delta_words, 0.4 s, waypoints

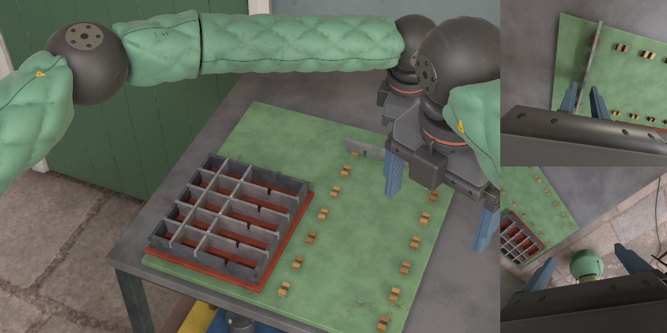R 177 639 559, 0 100 0, 70 0 -71, 110. L 216 897 953, 0 100 0, -42 0 -91, 25. Camera 1708, -4 70 71, 100 5 0

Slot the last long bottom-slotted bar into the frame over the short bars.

R right 0 tipaway 0 L right 1 down 36 near 1
